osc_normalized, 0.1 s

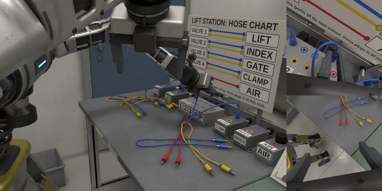R 358 -206 319, 10 51 -85, 96 -28 -5, 100. L 662 234 118, 75 40 -53, 56 -81 19, 12. Base. Camera 287 -673 431, 12 94 -33, 99 -12 0

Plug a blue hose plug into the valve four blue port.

[0.000, 0.000, 0.000, 0.000, 0.000, 0.000, -0.82, 0.008, 0.011, -0.010, 0.054, 0.023, -0.037, 1.00, 0.000, 0.000, 0.000]
